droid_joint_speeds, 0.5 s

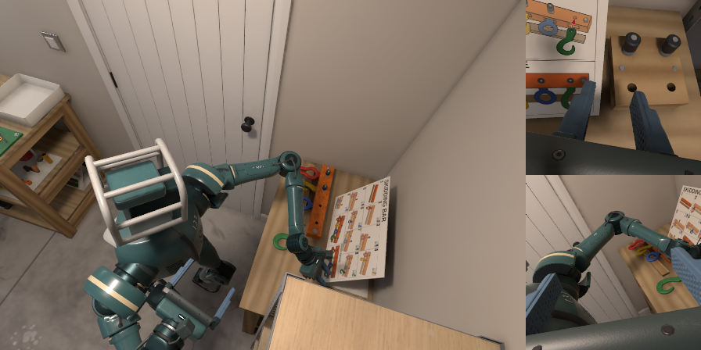R joints 74 30 -7 121 -64 81 18, 287 -81 1345, -1 98 -20, 98 -3 -18, 110. L joints 90 51 -102 110 -139 60 76, 574 208 952, 71 -2 -70, -2 -100 1, 36. Torso joints 387. Base. Camera 440 -205 2063, -22 52 -83, 87 48 7

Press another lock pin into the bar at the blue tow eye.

[-0.01, 0.00, 0.00, 0.01, 0.00, 0.00, 0.00, 0.00, -0.01, -0.33, 0.02, -0.61, 0.13, -0.25, -0.23, 0.67, 0.002, 0.000, 0.000, 0.000]
